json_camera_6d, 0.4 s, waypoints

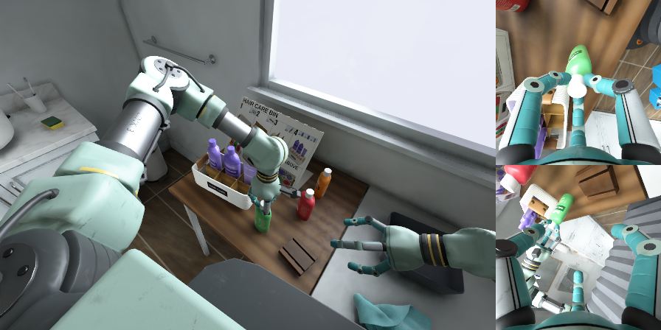R 251 200 516, -71 19 68, -39 70 -60, 105, tips 0 -60 147, 52 30 147, -52 30 146. L 53 135 676, 0 70 72, 7 71 -70, 20, tips 0 17 146, 17 -10 146, -15 -9 145. Base. Head 30 46. Camera 725, 0 -69 -72
{"right": {"position": [0.251, 0.200, 0.516], "rotation": [0.591, 0.691, 0.417, -0.392, 0.697, -0.600], "gripper": 0.105, "thumb": [0.000, -0.060, 0.147], "index": [0.052, 0.030, 0.147], "middle": [-0.052, 0.030, 0.146]}, "left": {"position": [0.053, 0.135, 0.676], "rotation": [0.997, -0.049, 0.053, 0.072, 0.713, -0.697], "gripper": 0.020, "thumb": [0.000, 0.017, 0.146], "index": [0.017, -0.010, 0.146], "middle": [-0.015, -0.009, 0.145]}, "base": [0.000, 0.000, 0.000], "head": [0.526, 0.799]}

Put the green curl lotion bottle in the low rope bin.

{"right": {"position": [0.251, 0.199, 0.516], "rotation": [0.591, 0.691, 0.416, -0.392, 0.697, -0.600], "gripper": 0.105, "thumb": [0.000, -0.061, 0.147], "index": [0.052, 0.031, 0.146], "middle": [-0.052, 0.031, 0.146]}, "left": {"position": [0.053, 0.101, 0.640], "rotation": [0.997, -0.051, 0.051, 0.072, 0.717, -0.694], "gripper": 0.005, "thumb": [0.000, -0.002, 0.136], "index": [-0.008, 0.005, 0.131], "middle": [0.007, 0.004, 0.131]}, "base": [0.000, -0.001, 0.000], "head": [0.514, 0.799]}
